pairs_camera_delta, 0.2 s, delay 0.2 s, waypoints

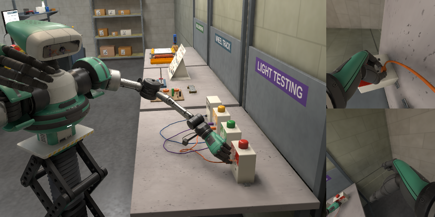R -259 -76 618, 73 35 58, 58 11 -81, 96, tips 15 -12 123, 21 106 124, 4 106 125, -13 107 122, -28 104 102. L 283 224 1261, 76 62 20, 1 -32 95, 3, tips 20 -34 123, 16 -58 125, 6 -45 63, -10 -43 56, -22 -41 51. Base. Camera 733, -4 -93 -36

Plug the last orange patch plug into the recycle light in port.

R: position x=+4 y=+0 z=+1 rotation rx=+0.0 ry=+0.0 rz=+0.3 | L: position x=-2 y=+2 z=+0 rotation rx=+0.0 ry=-1.0 rz=-1.0 grip=-3 thumb thumb_x=-3 thumb_y=-20 thumb_z=-7 index index_x=+4 index_y=+23 index_z=-10 middle middle_x=+0 middle_y=+0 middle_z=+0 ring ring_x=+0 ring_y=+0 ring_z=+0 little little_x=+1 little_y=+0 little_z=+0 | base forward=+0 left=+0 turn_left=+0.0
